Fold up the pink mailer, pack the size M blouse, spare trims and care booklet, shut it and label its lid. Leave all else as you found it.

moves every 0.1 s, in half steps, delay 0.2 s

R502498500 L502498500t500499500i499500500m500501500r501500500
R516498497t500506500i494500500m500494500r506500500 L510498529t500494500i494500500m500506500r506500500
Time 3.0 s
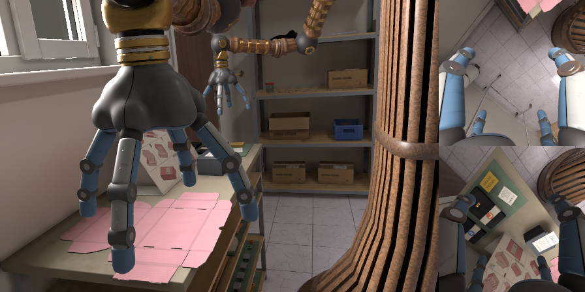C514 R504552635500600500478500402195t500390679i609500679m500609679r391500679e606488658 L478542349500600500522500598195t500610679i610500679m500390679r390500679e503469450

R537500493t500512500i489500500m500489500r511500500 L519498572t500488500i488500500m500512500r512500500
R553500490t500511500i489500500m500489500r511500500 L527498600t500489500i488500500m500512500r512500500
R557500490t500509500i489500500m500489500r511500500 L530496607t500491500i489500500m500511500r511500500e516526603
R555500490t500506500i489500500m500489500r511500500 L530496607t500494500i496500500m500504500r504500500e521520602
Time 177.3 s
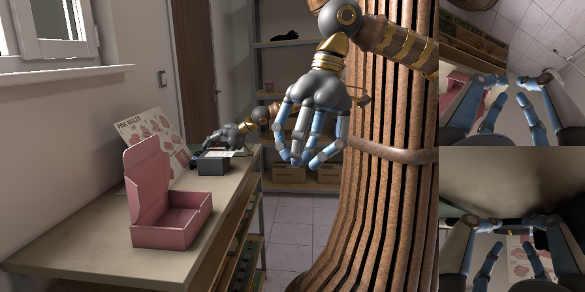C514 R485598616421557522442442443070t500457679i543499679m505547680r457500679e638524595 L539550416470595492583522448036t500528679i528500679m500472678r472500679e657521422

R496486504i500500499m496496499
R496486502i500499500m495495499
R498492502
hold
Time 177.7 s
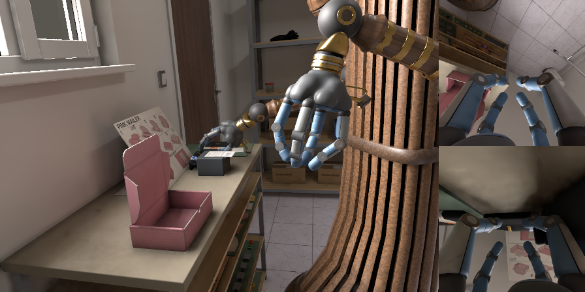C514 R483595616421557523442442443069t500457679i542501679m503546680r457500679e638524596 L539551416470595492583522448036t500528679i528500679m500472678r472500679e657521422

hold
hold
hold
R502500502
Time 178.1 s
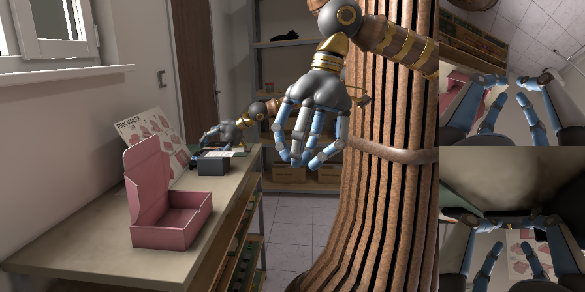C514 R483594616421557523442442443066t500457679i543500679m500543679r457500679e638524596 L539551416470595492583522448036t500528679i528500679m500472678r472500679e657521422

R504500502
hold
hold
hold
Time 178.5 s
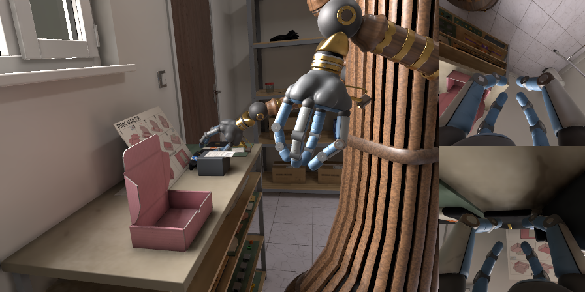C514 R483594616421557523442442443066t500457679i543500679m500543679r457500679e638524596 L539551416470595492583522448036t500528679i528500679m500472678r472500679e657521422

R500498502500498500500
R489494507498494494500
R477490510497490488500
R471494510497492486500
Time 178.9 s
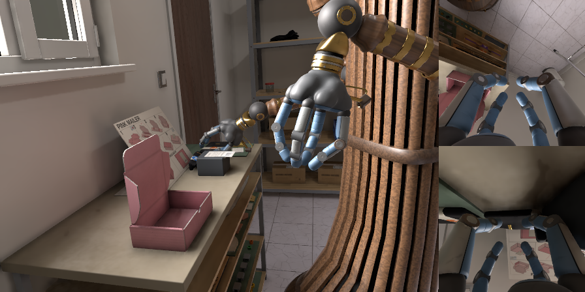C514 R483594616421557522442442442066t500457679i543500679m500543679r457500679e637524600 L539551416470595492583522448036t500528679i528500679m500472678r472500679e657521422

R471500510497494486500
R473504508495496486500
R478510504495498484500
R484514503497500486500
